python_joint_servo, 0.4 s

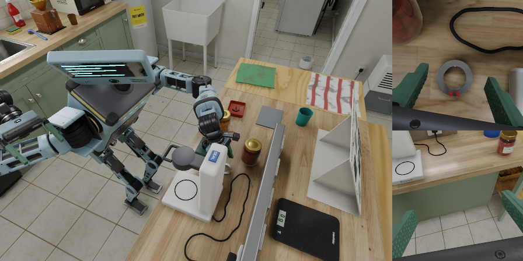R joints 135 121 -13 137 127 -99 -153, 182 -411 281, 84 -9 -54, -2 -99 13, 110. L joints 128 3 -81 64 -111 87 58, 667 -20 54, 43 -2 -90, -6 -100 0, 74. Torso joints 323. Base. Camera 829 -572 847, -33 60 -73, 87 49 0
right.servo_j([2.356, 2.115, -0.226, 2.385, 2.214, -1.729, -2.676])
right.gripper.move(0.110)
left.servo_j([2.242, 0.048, -1.417, 1.124, -1.929, 1.518, 1.005])
left.gripper.move(0.074)
torso.move(0.323)
base.move(0.000, 0.000, 0.000)

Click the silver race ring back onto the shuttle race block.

left.servo_j([2.231, 0.052, -1.423, 1.134, -1.938, 1.508, 1.013])
